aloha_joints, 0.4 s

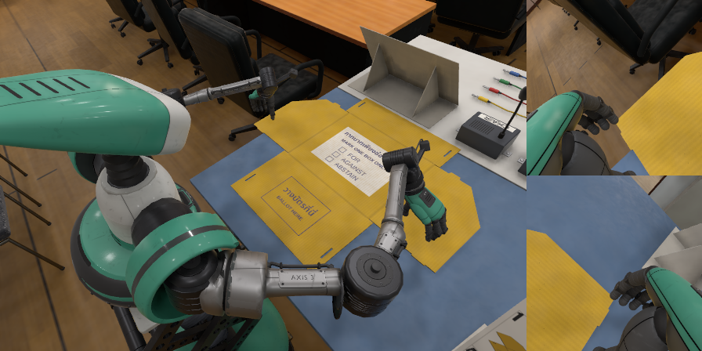R joints 86 43 -86 76 -128 97 -67, 602 -328 125, 0 7 -100, 19 -98 -7, 62, tips 15 8 125, 21 85 126, 4 85 125, -12 86 122, -28 88 109. L joints 68 42 -59 80 35 -104 106, 589 339 118, 1 -7 -100, -17 -98 7, 62, tips 15 -9 125, 21 -85 126, 4 -85 125, -12 -86 122, -26 -82 111. Torso joints 238. Base. Camera 66 -498 909, 31 57 -76, 80 -59 -12
[1.181, 0.736, -1.038, 1.398, 0.605, -1.821, 1.849, 0.64, 0.015, -0.009, 0.125, 0.021, -0.085, 0.126, 0.004, -0.085, 0.125, -0.012, -0.086, 0.122, -0.026, -0.082, 0.111, 1.503, 0.747, -1.496, 1.326, -2.233, 1.685, -1.178, 0.65, 0.015, 0.008, 0.125, 0.021, 0.085, 0.126, 0.004, 0.085, 0.125, -0.012, 0.086, 0.122, -0.028, 0.088, 0.109, 0.238, 0.000, 0.000, 0.000]

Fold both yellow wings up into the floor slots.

[1.174, 0.690, -1.062, 1.095, 0.595, -1.674, 1.849, 0.65, 0.015, -0.008, 0.125, 0.021, -0.086, 0.126, 0.004, -0.086, 0.125, -0.012, -0.086, 0.122, -0.027, -0.086, 0.109, 1.433, 0.698, -1.509, 1.036, -2.235, 1.564, -1.204, 0.65, 0.015, 0.008, 0.125, 0.021, 0.086, 0.126, 0.004, 0.085, 0.125, -0.012, 0.086, 0.122, -0.027, 0.088, 0.110, 0.239, 0.000, 0.000, 0.000]
